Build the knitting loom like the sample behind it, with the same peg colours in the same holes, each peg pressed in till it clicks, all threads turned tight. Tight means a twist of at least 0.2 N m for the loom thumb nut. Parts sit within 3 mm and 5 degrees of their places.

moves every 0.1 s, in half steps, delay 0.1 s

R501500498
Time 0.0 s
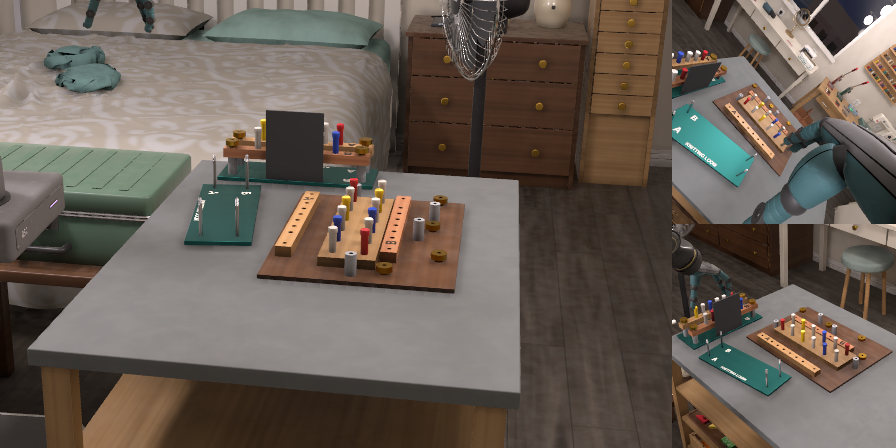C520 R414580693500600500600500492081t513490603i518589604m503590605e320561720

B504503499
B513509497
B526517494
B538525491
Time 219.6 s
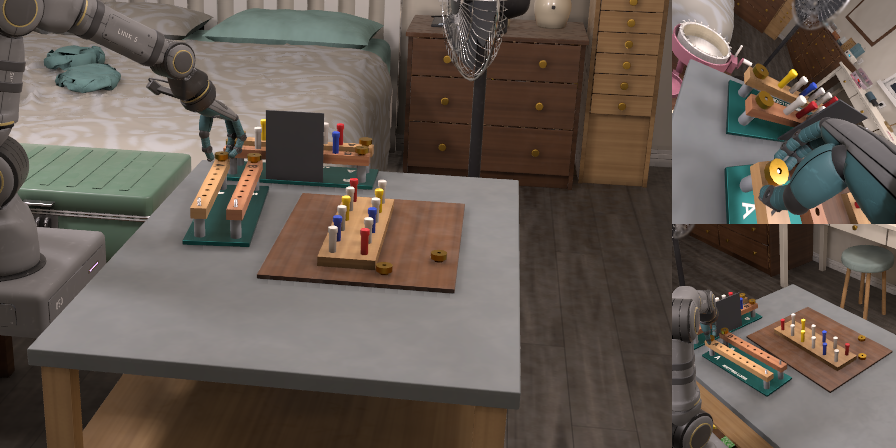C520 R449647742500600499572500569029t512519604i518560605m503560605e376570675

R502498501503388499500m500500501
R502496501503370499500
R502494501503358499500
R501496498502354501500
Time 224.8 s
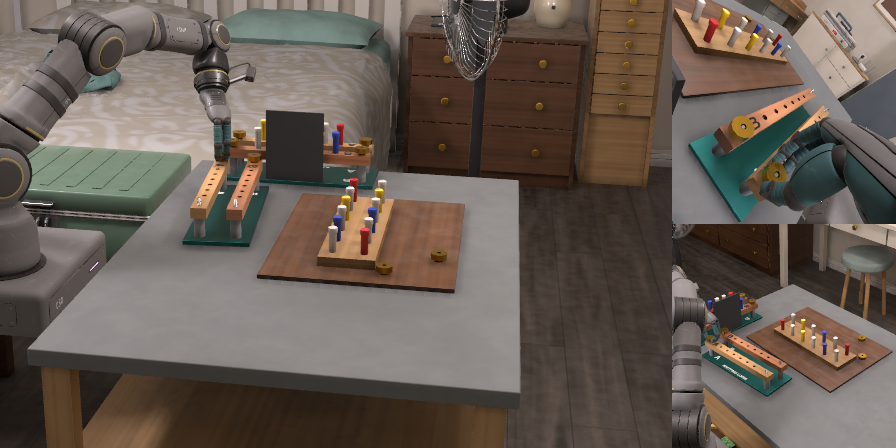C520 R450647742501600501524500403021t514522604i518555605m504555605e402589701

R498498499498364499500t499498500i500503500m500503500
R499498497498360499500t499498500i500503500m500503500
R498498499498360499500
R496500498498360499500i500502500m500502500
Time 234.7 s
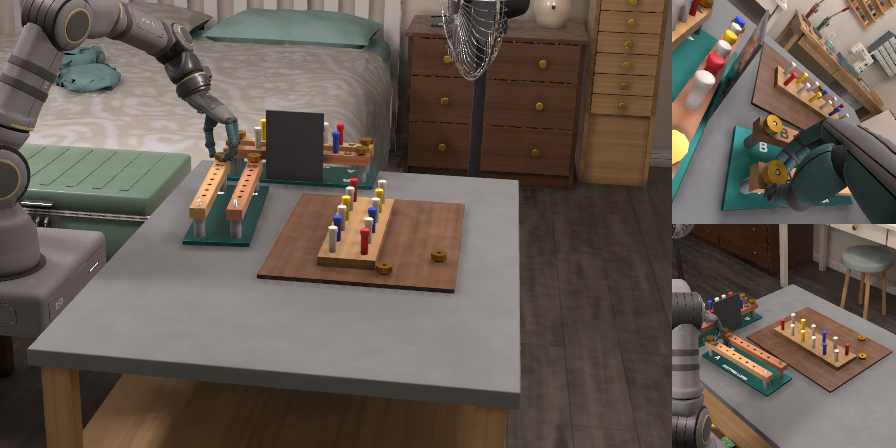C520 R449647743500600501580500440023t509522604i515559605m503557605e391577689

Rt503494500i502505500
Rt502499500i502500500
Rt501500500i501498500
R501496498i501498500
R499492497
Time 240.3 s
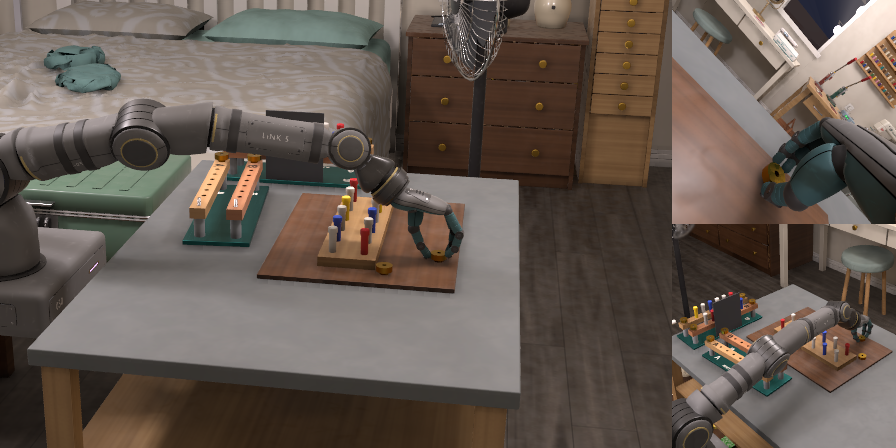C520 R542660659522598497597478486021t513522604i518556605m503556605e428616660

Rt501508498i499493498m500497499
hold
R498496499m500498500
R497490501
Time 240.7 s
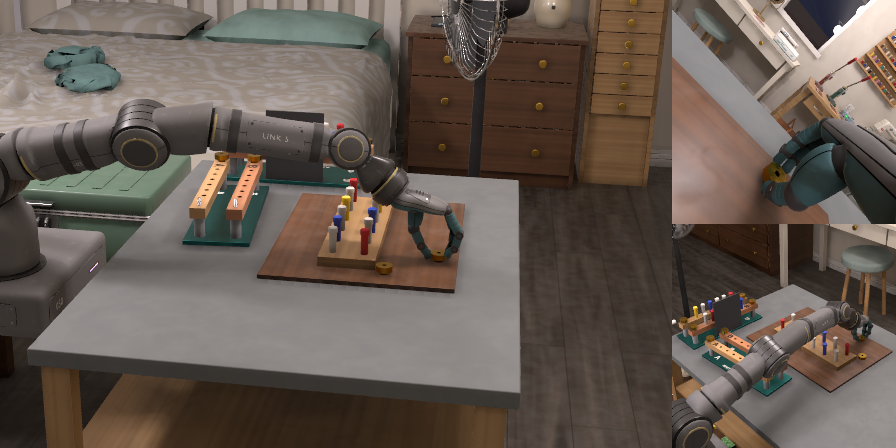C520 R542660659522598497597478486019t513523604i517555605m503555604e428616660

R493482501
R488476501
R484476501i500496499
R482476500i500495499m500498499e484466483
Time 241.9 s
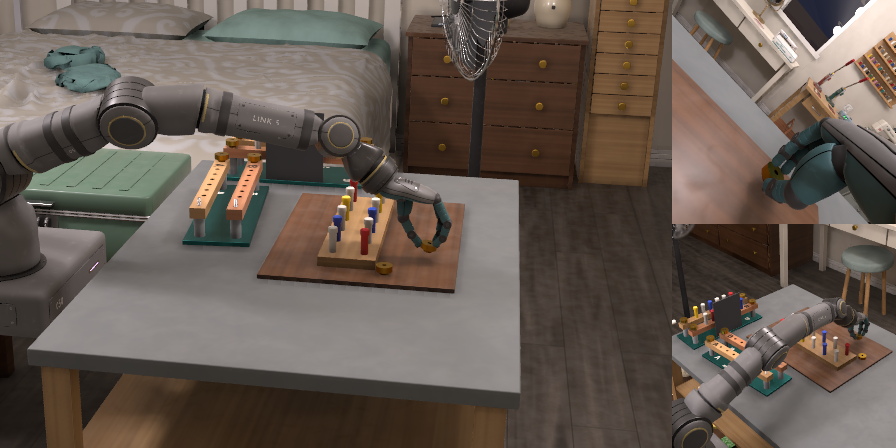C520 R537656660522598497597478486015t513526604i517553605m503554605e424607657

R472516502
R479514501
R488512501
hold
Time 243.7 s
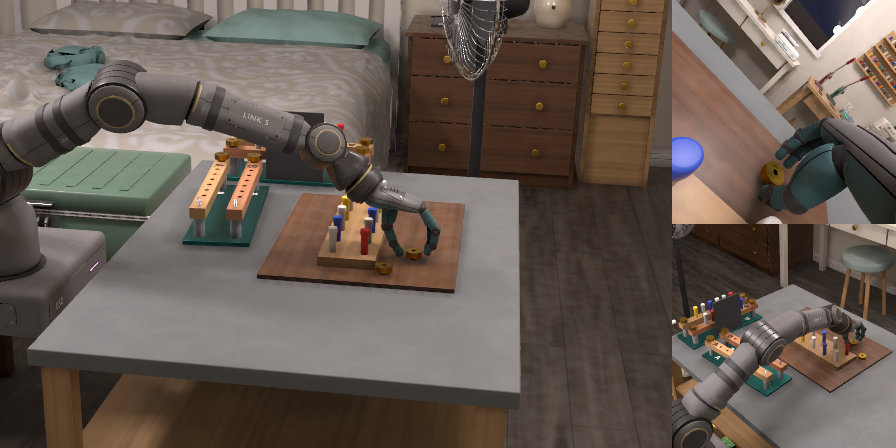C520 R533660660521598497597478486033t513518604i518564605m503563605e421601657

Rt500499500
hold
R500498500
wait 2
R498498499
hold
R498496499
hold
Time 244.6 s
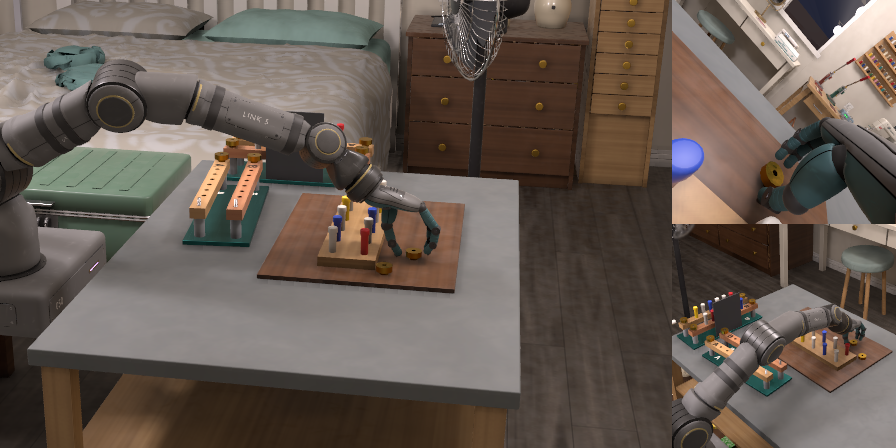C520 R532659660521598497597478486034t513516605i518563605m503563605e421600657

R500494500
R501490498
R501486498501500503500
R501486498502500510500
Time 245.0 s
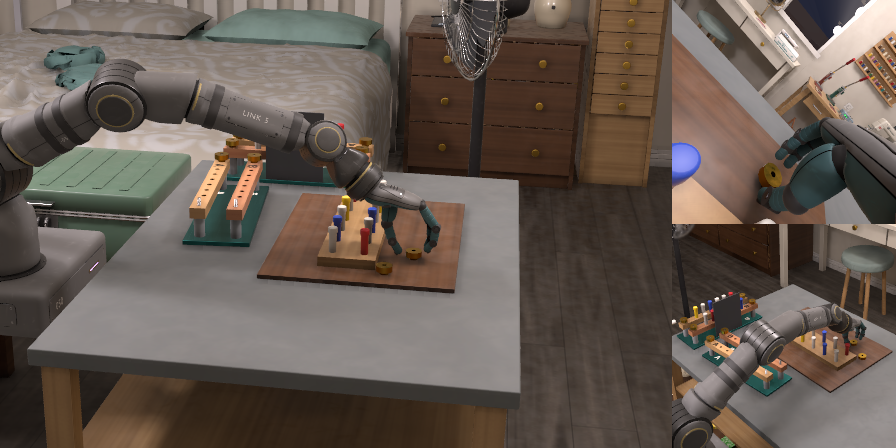C520 R533658660521598497597478486034t513516605i518563605m503563605e421600657

R503488499504500520500
R503488499505500527500
R503490499505498527500
R502492501504498524500
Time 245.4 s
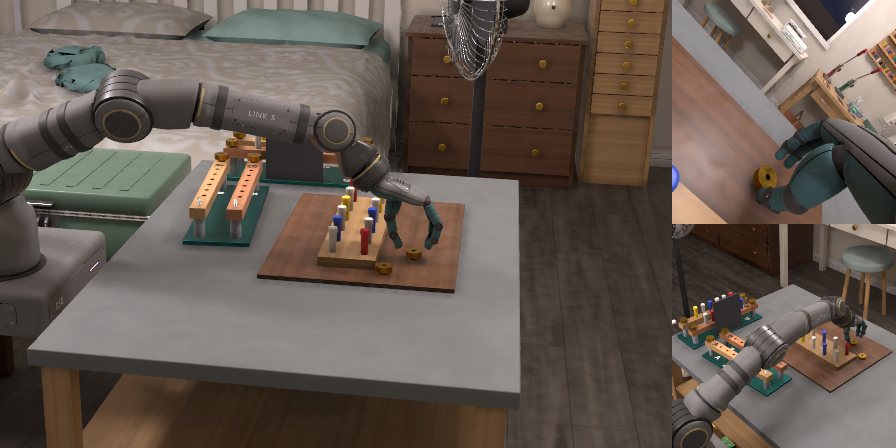C520 R533656660511599499598489486034t513516605i518563605m503563605e423604656

R500494500503500517500
R500496500501500512500
R498498499501500507500
hold
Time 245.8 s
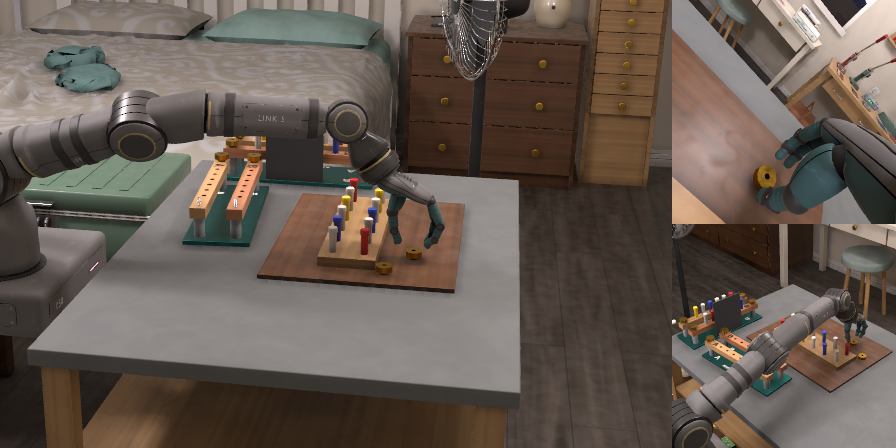C520 R532656660501600500599499486034t513516605i518563605m503563605e427612659

hold
hold
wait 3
Re503498513
hold
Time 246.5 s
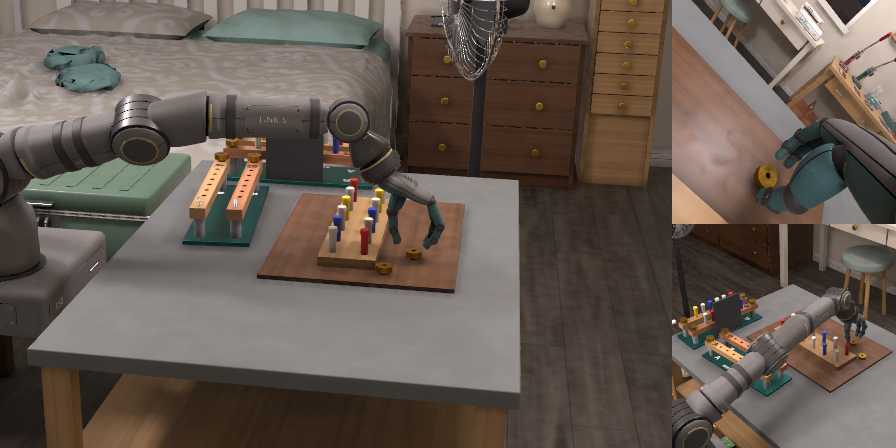C520 R532656660500600500599500486034t513516605i518563605m503563605e428614660

Re501494521
hold
Re502496519
hold
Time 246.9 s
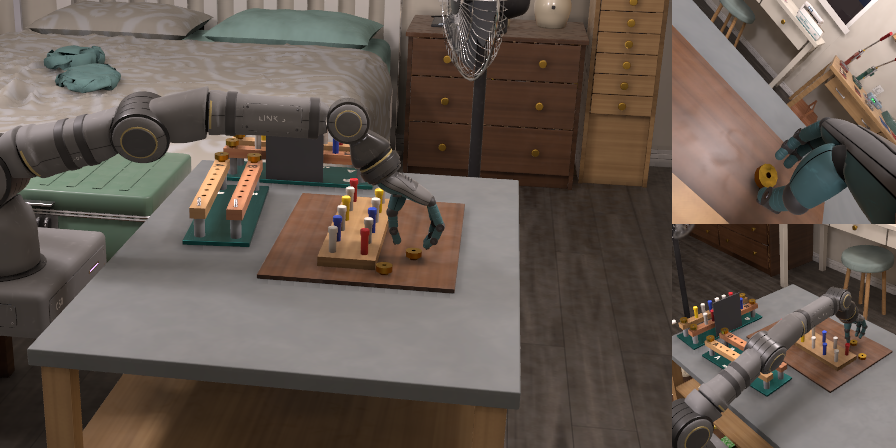C520 R532656660500600500599500486034t513516605i518563605m503563605e428614663

hold
hold
hold
hold
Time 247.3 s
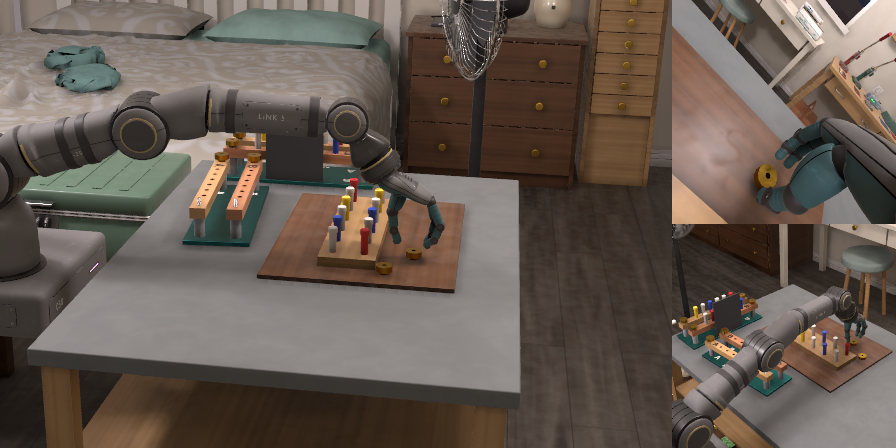C520 R532656660500600500599500486034t513516605i518563605m503563605e428613664

R501508498t500505500i500495500m501495500
R503520499
R503528499502500501500t500505500i500495500m500495500
R501528498t500505500i500495500m500495500
R501518498t500501500i500499500m500499500
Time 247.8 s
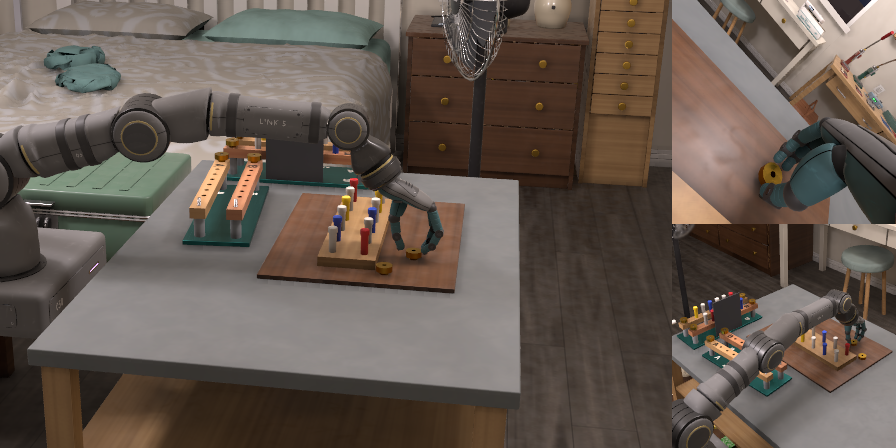C520 R533659661500600501599500486024t513521605i518558605m504558605e428614664

Rt500505499i500497500m500498500
Rt501508498i500495499m500498499
Rt501509498
Rt501509498i500493498m500497499
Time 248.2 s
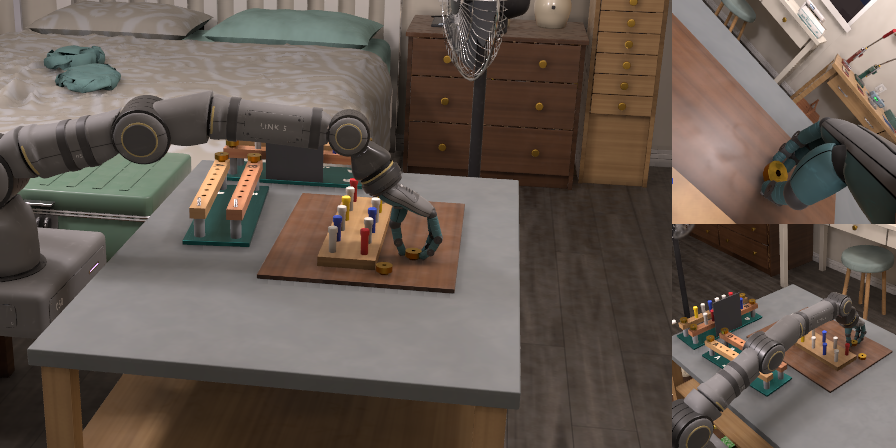C520 R533661660500600501599500486020t513523604i518556605m504556605e428615664

hold
Ri499493498
R498496499
R498480499500498500500
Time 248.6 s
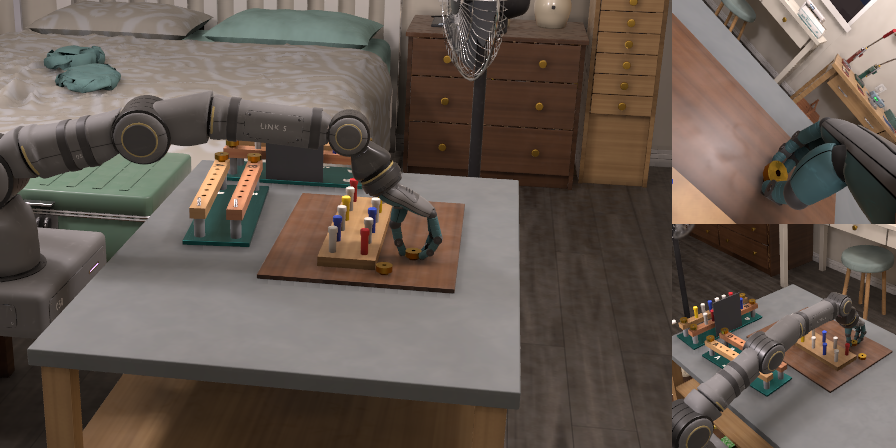C520 R533661660500600501599500486019t513524604i518555605m503555605e428615664

R496458500500494500500
R490438502500482500500
R483426503501470498500
R471430504501462498500
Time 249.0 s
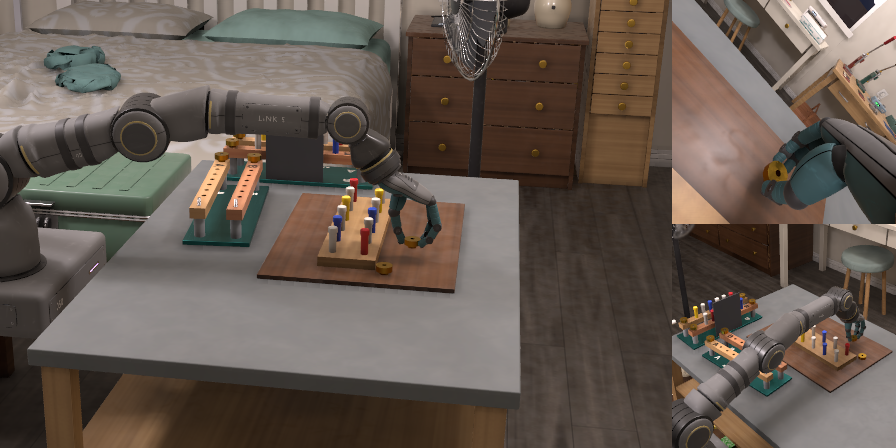C520 R532654661500600501600500492019t513524604i518556605m503555605e428614664

R459438507500460500500
R441456511500458500500
R426470515500454500500
R413482518500452500500
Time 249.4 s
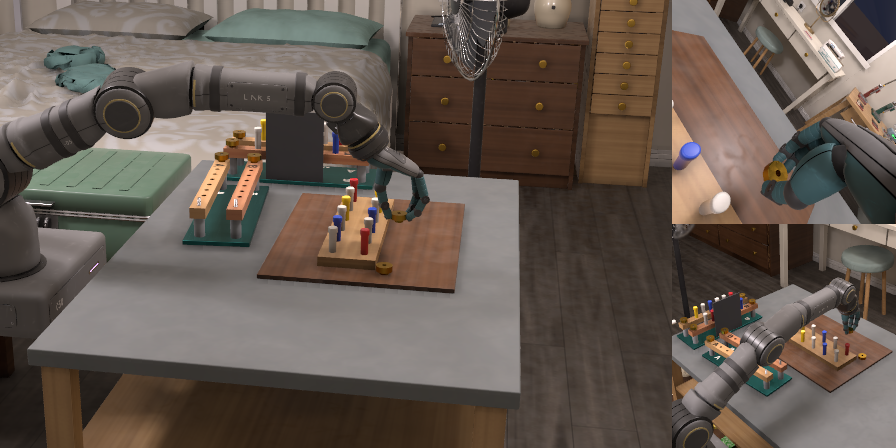C520 R525645662500600501599500514019t513524604i518556605m503555605e423604659

R408488519500450500500
R407492521500452500500
R408494519502452501500
R408496519502452501500
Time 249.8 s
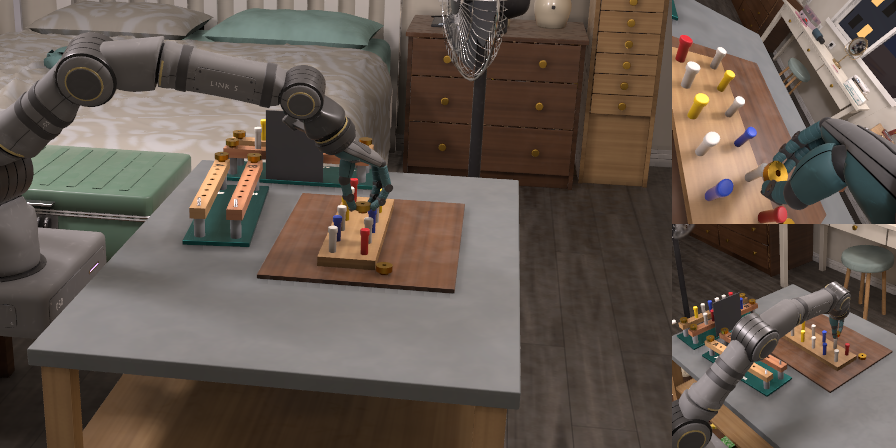C520 R510643665500600500591499541019t513524604i518556605m503555605e411590653

R409496518502450501500
R411496519502450501500
R411494519501450503500
R411494519499450502500
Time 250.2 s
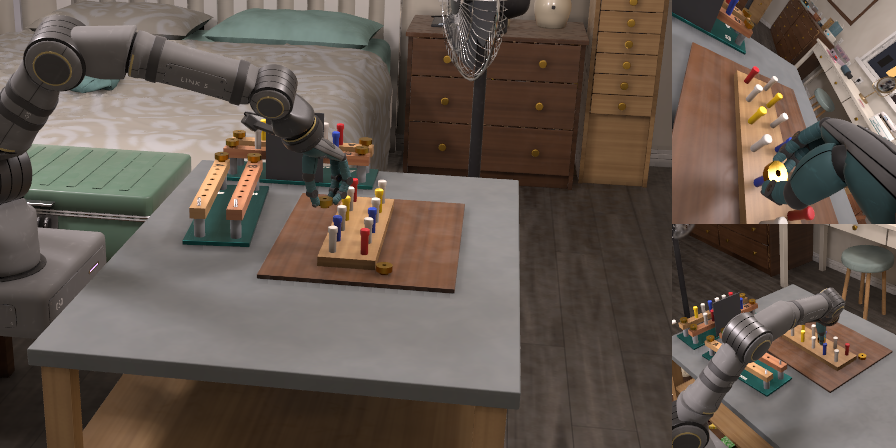C520 R496642669500600501576499565019t513524604i518556605m503555605e401583649

R409494518499450502500
R409496518502450501500
R409496518502452501500
R411494519502452501500
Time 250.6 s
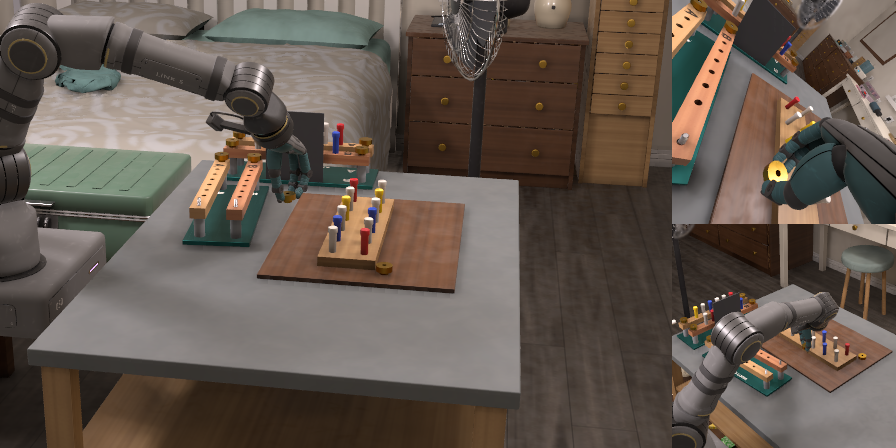C520 R481642672500600500555500583019t513524604i518556605m503555605e393579648

R411494519502452501500
R411494519501450503500
R411494519501450503500
R411494519501450503500
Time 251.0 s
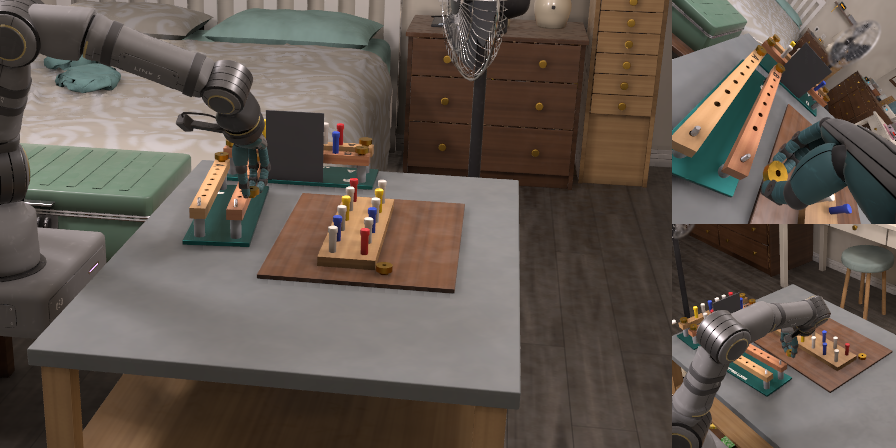C520 R466641675500600500531500595019t513524604i518556605m503555605e386575650

R413496518502452501500
R421498515502458501500
R434500512502464501500
R449502508501472503500
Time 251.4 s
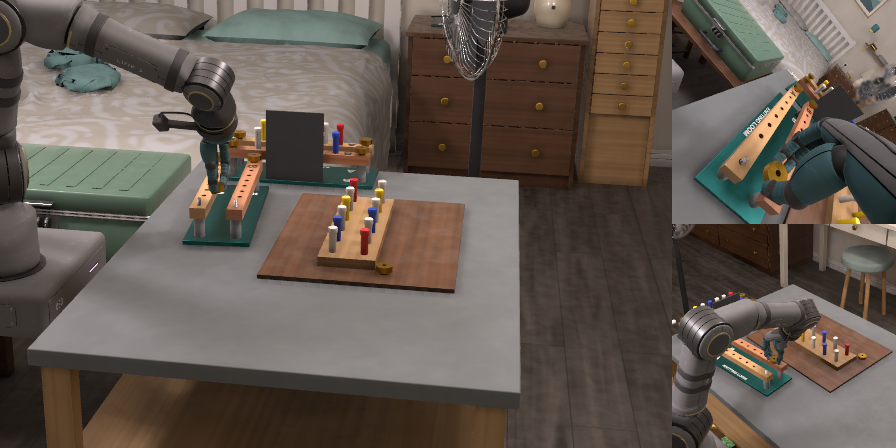C520 R452641678500600500505500600019t513524604i518556605m503555605e380572656

R463504507499478502500
R478506505500486500500
R488506501500492500500
hold
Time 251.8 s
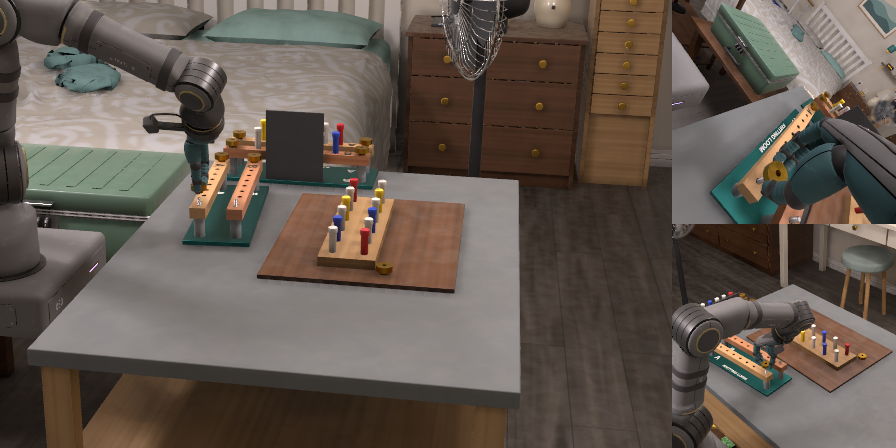C520 R446642680500600500493500600019t513524604i518556605m503555605e377571661

hold
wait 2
R502500501
R504500502
R505504503
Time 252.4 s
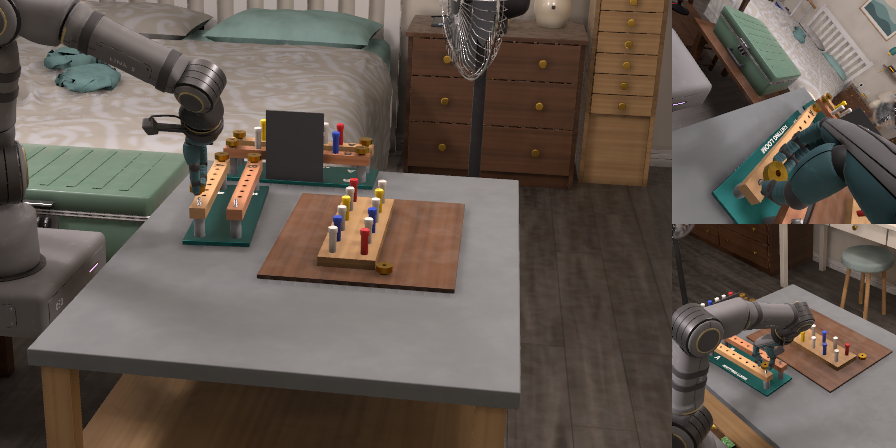C520 R446642680500600500492500600019t513524604i518556605m503555605e377571661

R504506500
R503510499
R501512498
R500514500
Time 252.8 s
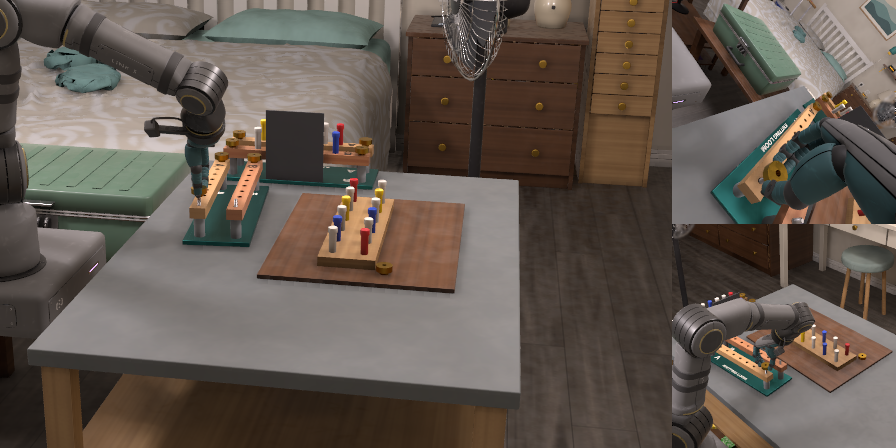C520 R446643680500600500492500600019t513524604i518556605m503555605e378571659

R500514500
R500514500t500509498
R500512500
R500510500
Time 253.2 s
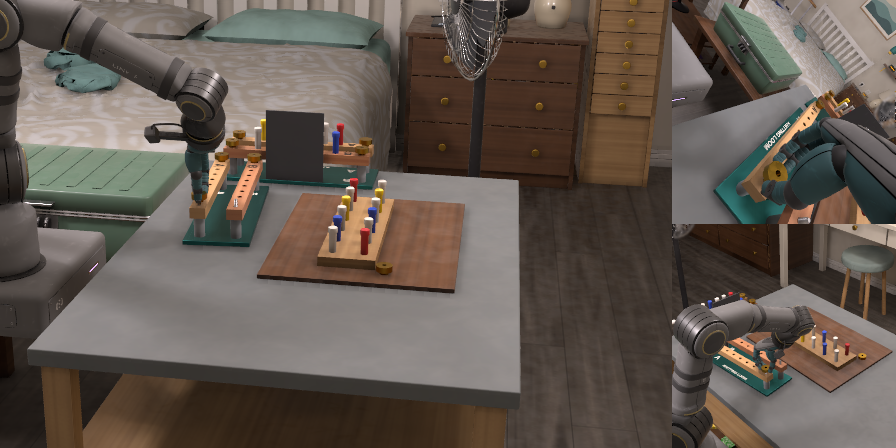C520 R446646680500600500492500600019t513523605i517555605m503555605e379571658

hold
R500498500
hold
hold
hold
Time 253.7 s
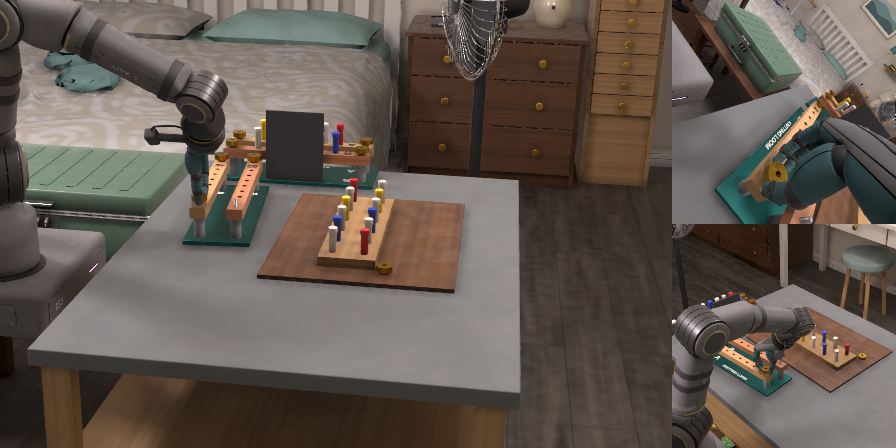C520 R446646680500600500492500600019t512523605i517555605m503555605e379571658

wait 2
Rt502513496i500492498
R502500501t502517495i500490497m500497499e504500511
Re506498521
Rt502517495i500489497m500496499e505498527
hold
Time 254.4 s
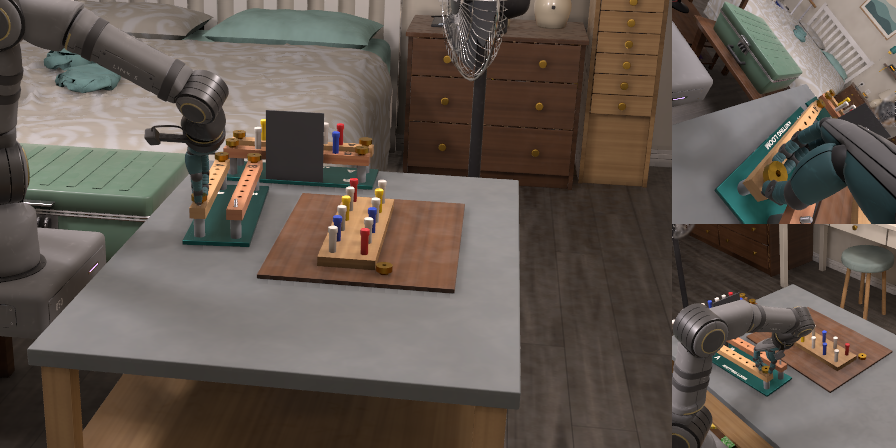C520 R446646680500600500492500600018t512524604i518555605m503554605e379571659

Re505498522
hold
Re503498521
hold
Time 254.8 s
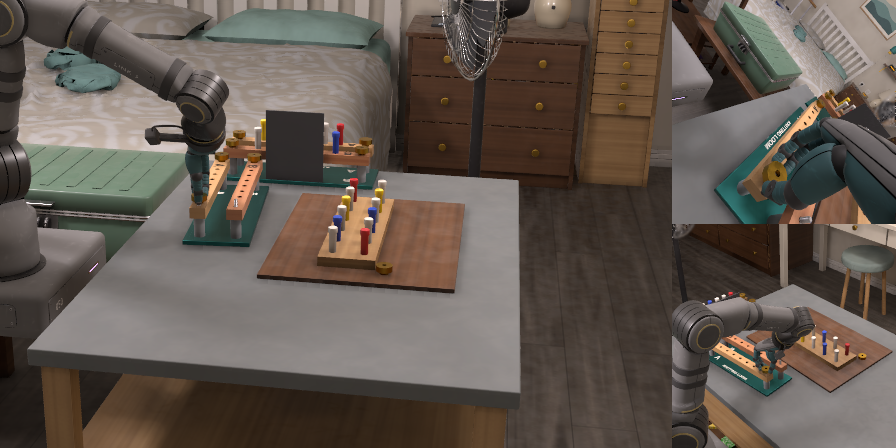C520 R446646680500600500492500600018t513523604i519554605m503554605e380571663

Re503500517
hold
Re504500515
hold
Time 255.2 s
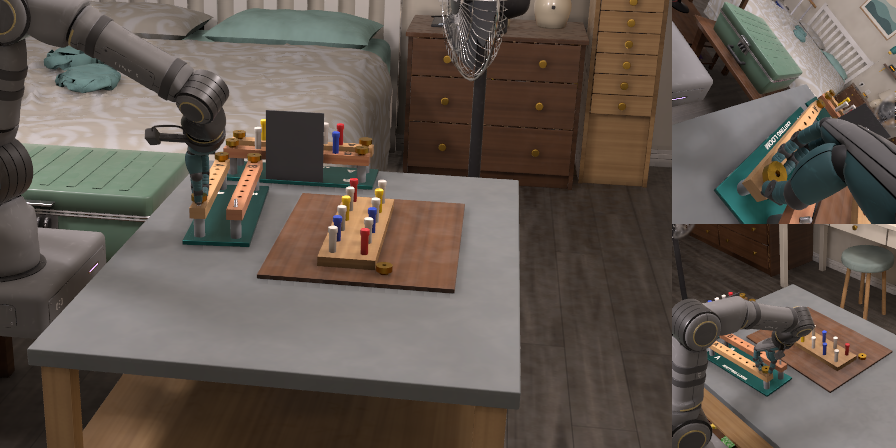C520 R446646680500600500492500600018t513523605i519554605m503553605e380571665

Re504500515
hold
Re503500517
R500500500500502500500
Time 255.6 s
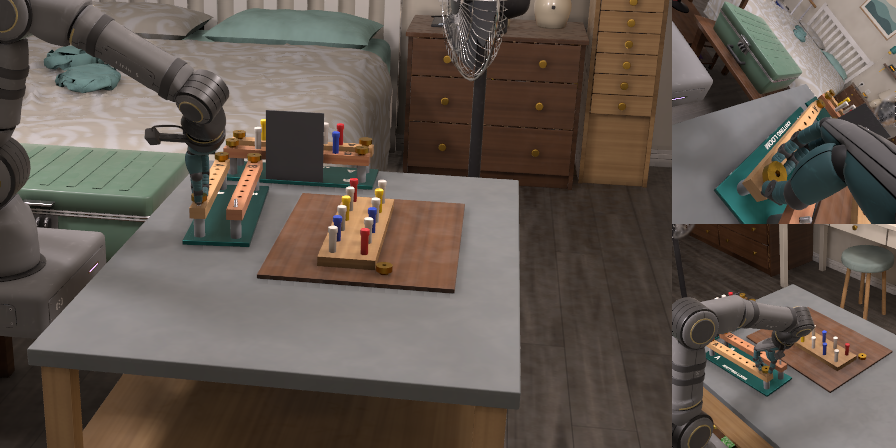C520 R446646680500600500492500600018t513523605i519554605m503553605e380571667

R500500500500516500500
R500500500500536500500
R502500501500570500500
R502500501500602500500t504517495m500498500
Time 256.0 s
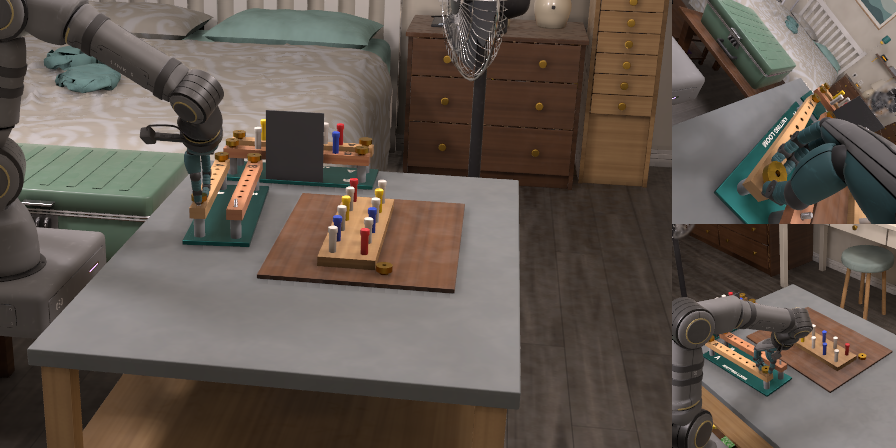C520 R446646680500600500503500600018t512524604i519554605m503554605e379570668

R502500501500622500500e384496470
R502500501500632500500
R502500501500634500500
R503500499500634500500
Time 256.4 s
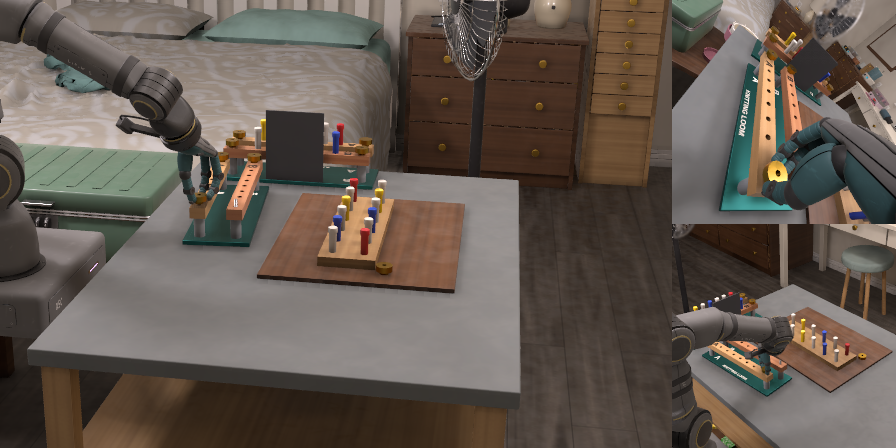C520 R446646680499600500564501577018t512524604i519554605m503554605e363569665

R504500500500634500500
R504498500499634497500
R505498498499636497500
R505500498499636497500t505517494i498489496
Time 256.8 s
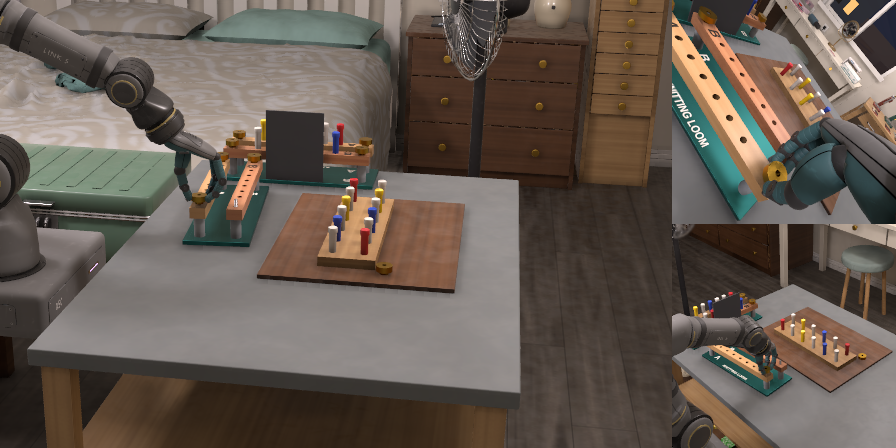C520 R446646680499600501599501512018t512524604i519554605m503554605e349571670

R504502497498636499500e512524626
R504502495497634501500e540514591
R504500495497636501500e564504560
R504500495498636499500
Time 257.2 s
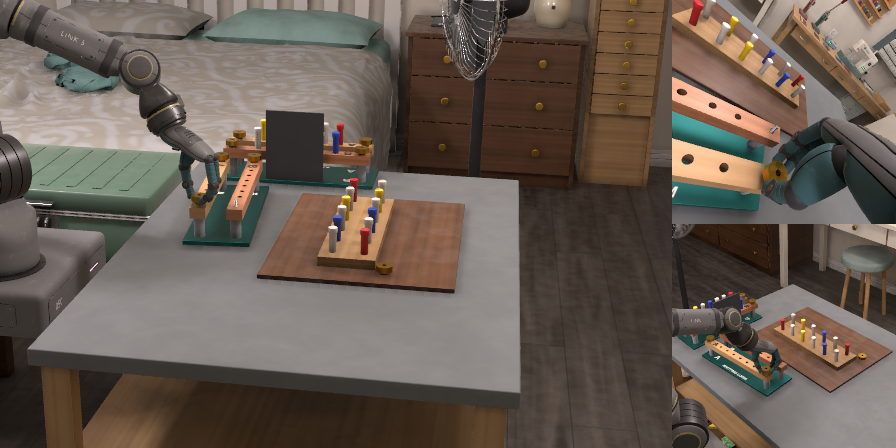C520 R446646680499600501580502441018t513524604i518555605m503554605e348575689

R503498495496636498500
R503498495498634499500e602520559
R503498495497634501500
R501500494499632502500
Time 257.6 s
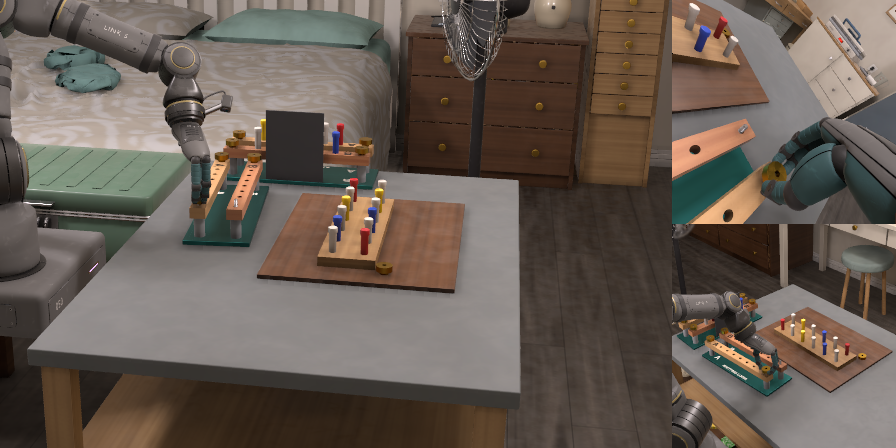C520 R447646680500600501517501401018t513523604i518554605m503553605e362576697

R500500496499620502500
R500500496501602503500
R500500496501568503500
hold
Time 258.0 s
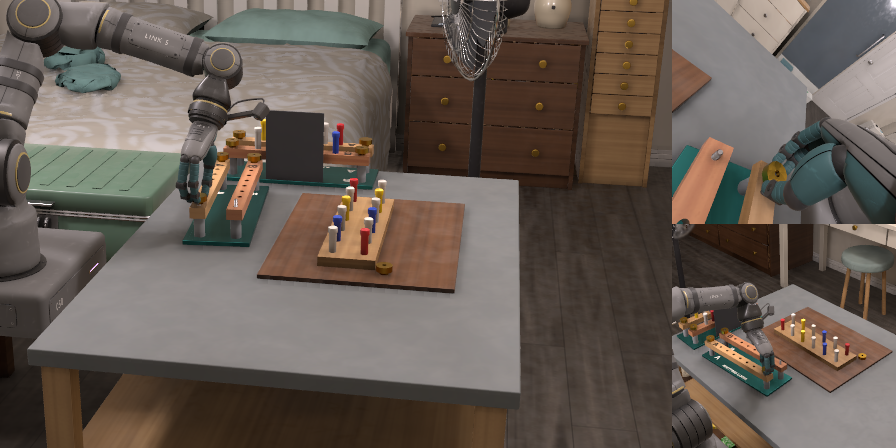C520 R447646680500600500454500411018t513523604i518554605m503553605e378584709

hold
hold
hold
R502500496500486500500t502512497i499492498
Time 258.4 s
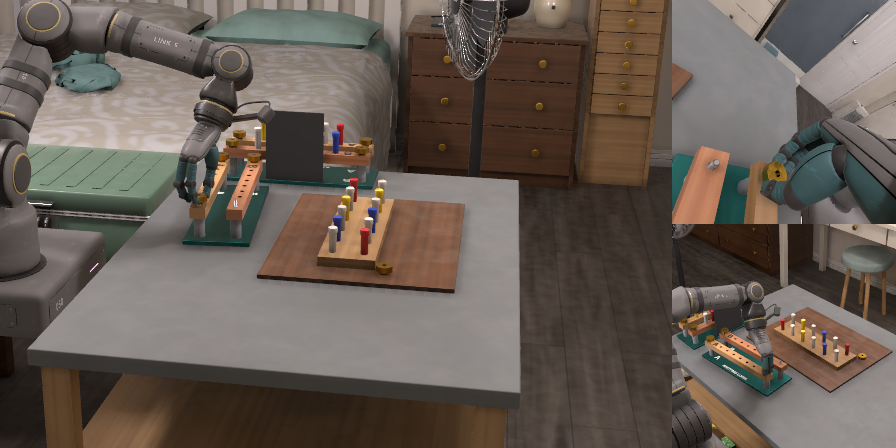C520 R446646680500600500445500416018t513523604i518554605m503553605e382586710

R501500498500466500500t501504500i500498500m500499500e474480485
R501498498501428498500t500499500i500501500m500501500
R501498498501392498500t500499500i500501500m500502500
R501498498500368500500t500498500i500502500m500503500
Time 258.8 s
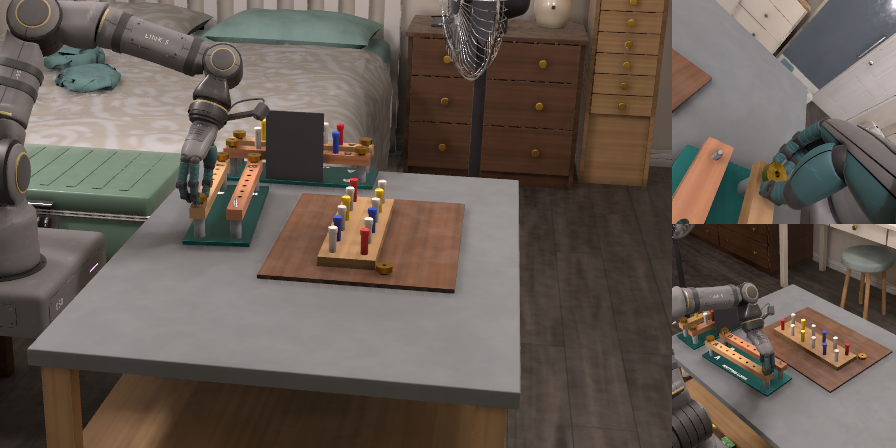C520 R447646680500600501467501406021t514522605i517556605m503554606e378583708

R501502498500358500500t500498500i500502500m500503500
R500504500499354502500t499497500i500503500m500503500
R499506502500354500500t499498499i500501500
R499504502500354500500t499499499
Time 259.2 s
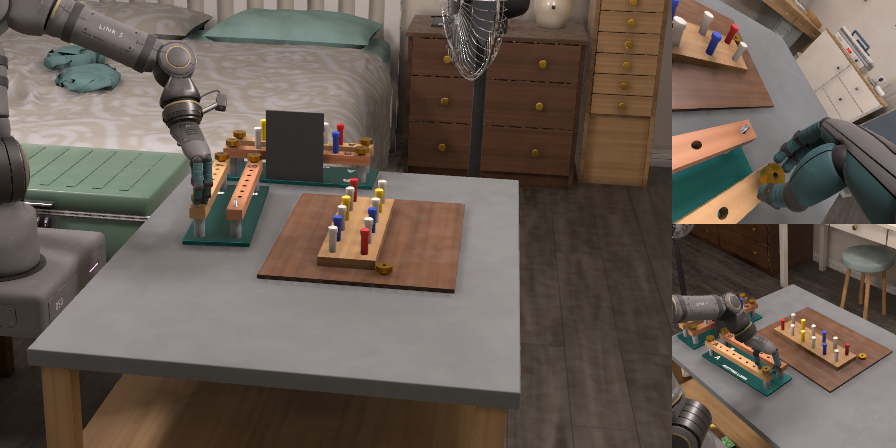C520 R447646679500600501544501410027t514519605i517558605m503558606e361575695

R501500503501356498500t499500500m500502500
R502498501501358498500t499501500i500501500
R503498499501362498500
R501498498501366498500
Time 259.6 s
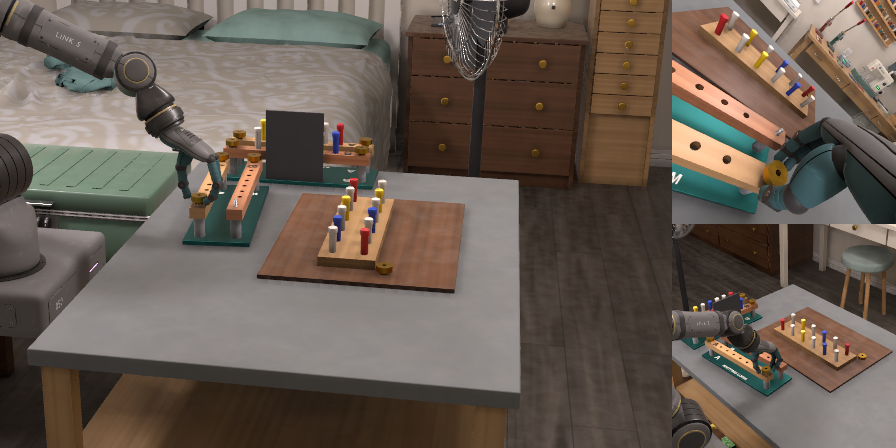C520 R446646680499600501596501471028t513518604i517559605m503559606e348573682

R502500496499368497500
R502500496499366497500m501500500
R502502496501360498500
R502502496501356498500
